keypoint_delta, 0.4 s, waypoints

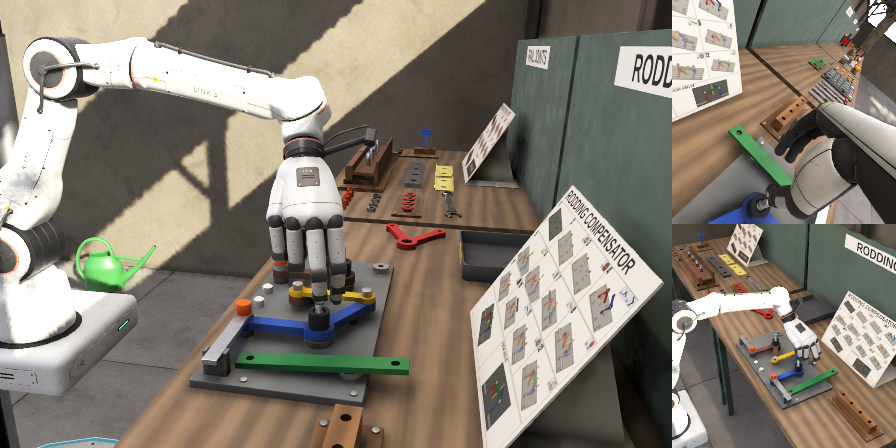R -9 351 784, 6 100 -1, 7 -2 -100, 46, tips 21 33 176, 34 100 178, 9 100 178, -14 57 93, -30 56 84. Base. Camera 1341, 1 31 95, 100 -2 0

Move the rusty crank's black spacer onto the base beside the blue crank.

R513500591464500496526499507t500500500i500500500m500500500r500500500l500499501 B500500500
